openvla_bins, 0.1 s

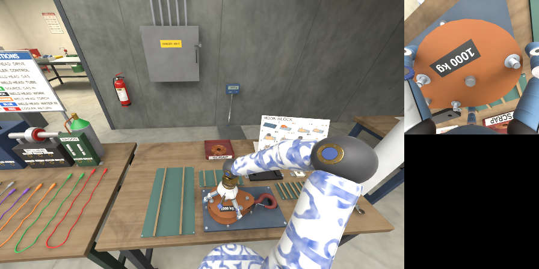R 111 327 721, -2 78 62, -54 -53 66, 142, tips 0 -93 135, 88 47 134, -87 49 135. Base. Camera 743, 0 -80 -60

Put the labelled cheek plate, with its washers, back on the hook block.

129 127 126 128 128 128 255 128 128 128 128 128 128 128 128 128 128 128 128
